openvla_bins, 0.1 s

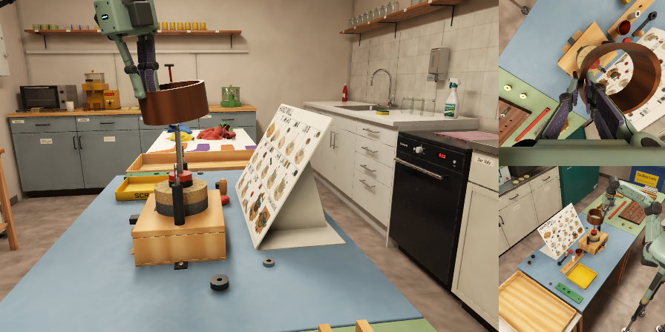R -191 -143 618, 13 93 35, 60 -36 72, 11. Base. Camera 337, -1 -97 -25

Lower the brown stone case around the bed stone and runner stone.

129 140 133 123 127 133 0 128 128 128
